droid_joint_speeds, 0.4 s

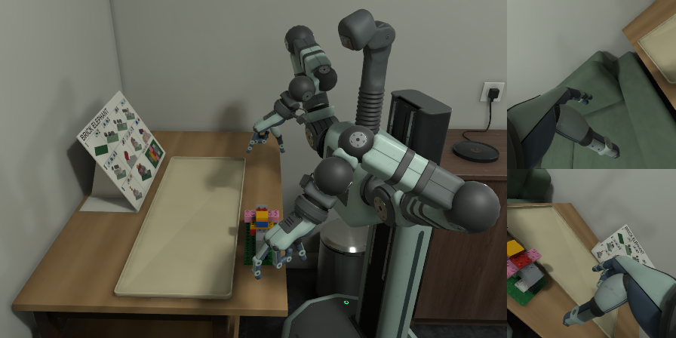R joints 170 27 83 138 80 -39 33, 302 -116 1021, 0 0 -100, 95 -31 0, 60, tips 13 -10 103, 13 87 104, 5 37 62, -8 34 56. L joints 169 62 49 114 84 -13 -38, 427 353 1014, 0 0 -100, -99 -15 0, 81, tips 12 11 103, 20 -89 104, 5 -90 105, -8 -34 55. Torso joints 572. Base. Camera 674 980 1586, -26 -84 -48, -96 29 0

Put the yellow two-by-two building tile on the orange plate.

done
